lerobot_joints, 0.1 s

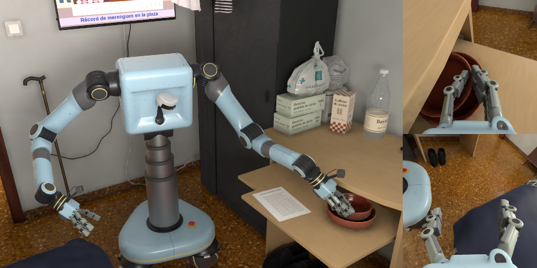R joints -17 50 97 108 -52 71, 359 -330 -29, 35 72 -59, 93 -25 25, 104. L joints 44 23 57 -13 -53 -148, 706 573 61, 55 54 -63, 61 -78 -14, 6. Torso joints 255. Camera 1650 -243 876, -88 25 -40, 28 96 -3
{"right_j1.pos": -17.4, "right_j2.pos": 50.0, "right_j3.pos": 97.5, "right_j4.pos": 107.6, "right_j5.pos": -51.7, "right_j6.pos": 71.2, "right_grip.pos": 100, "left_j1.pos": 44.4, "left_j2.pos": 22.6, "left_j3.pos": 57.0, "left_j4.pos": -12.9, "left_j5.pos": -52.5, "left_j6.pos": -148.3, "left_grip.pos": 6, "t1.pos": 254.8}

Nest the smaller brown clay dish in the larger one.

{"right_j1.pos": -17.4, "right_j2.pos": 50.0, "right_j3.pos": 97.4, "right_j4.pos": 107.6, "right_j5.pos": -51.8, "right_j6.pos": 71.1, "right_grip.pos": 100, "left_j1.pos": 44.4, "left_j2.pos": 22.1, "left_j3.pos": 55.1, "left_j4.pos": -14.2, "left_j5.pos": -50.9, "left_j6.pos": -147.5, "left_grip.pos": 0, "t1.pos": 254.9}
